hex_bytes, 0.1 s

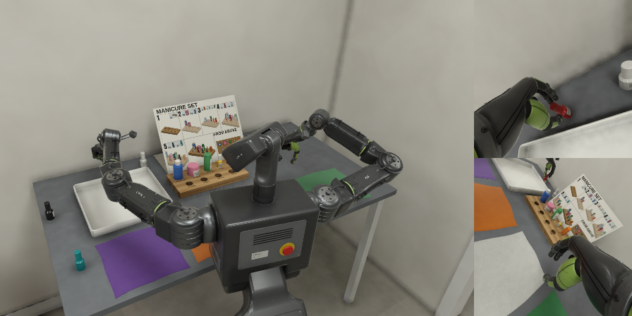R 236 786 1317, 1 100 -2, -89 1 45, 38, tips 15 20 124, 24 73 125, 6 73 125, -10 41 65, -21 39 59. L -521 895 1404, -6 100 7, 63 9 -77, 30, tips 15 -24 124, 24 -69 125, 7 -68 126, -10 -40 66, -21 -39 60. Base. Camera 967, 2 51 86, 100 -5 0

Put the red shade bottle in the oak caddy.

8008008008008008009AD800800800800800800800800800800800800800800800800800800800800800C788017F4800800811800800815801800800800800800800800800800
